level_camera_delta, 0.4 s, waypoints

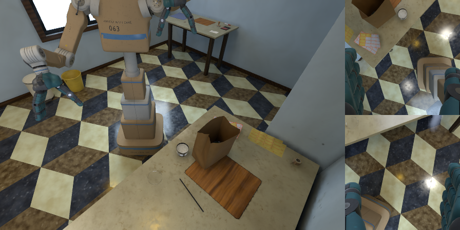R -564 615 651, 24 89 -39, -90 6 -43, 156, tips 0 -96 181, 43 93 184, 14 93 184, -14 93 184, -43 93 184. L 30 330 974, 10 95 -28, -99 11 1, 156, tips 0 97 180, 43 -93 183, 14 -93 183, -14 -93 183, -43 -93 183. Camera 972, 2 71 71, 100 -3 0

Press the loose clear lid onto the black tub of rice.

R501500499500500500500 L515436357461495530500
